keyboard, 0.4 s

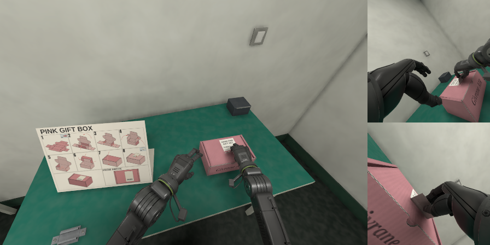R 235 570 374, 13 75 65, -23 -61 76, 0, tips 11 36 104, 20 47 105, 6 47 105, -9 36 47, -18 36 43. L 40 463 251, 49 70 53, -34 71 -62, 62, tips 13 -2 105, 20 -76 105, 5 -77 105, -8 -34 55, -18 -33 50. Base. Camera 682, 0 71 70, 100 0 0

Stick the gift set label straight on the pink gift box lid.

R> a1 f5 w9 k25 l5 z35 thumb 1 -25 -1 index 0 17 0 middle -1 16 0 ring 0 -1 3 little 1 -3 4
